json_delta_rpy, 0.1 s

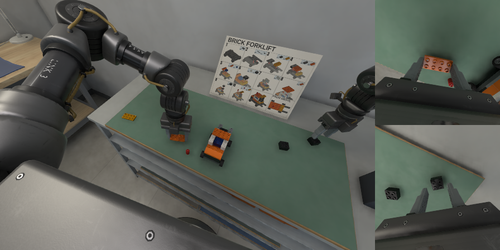R 633 -372 75, 0 0 -100, 46 -89 0, 45. L 450 183 48, 0 0 -100, 16 -99 0, 63. Base. Head 19 52. Camera 122 25 583, 59 20 -78, 33 -94 0

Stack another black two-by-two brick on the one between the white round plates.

{"left": {"position": {"x": -0.7, "y": -11.5, "z": 16.6}, "rotation": {"roll": 0.0, "pitch": 0.0, "yaw": -1.4}, "grip": 0.48}}
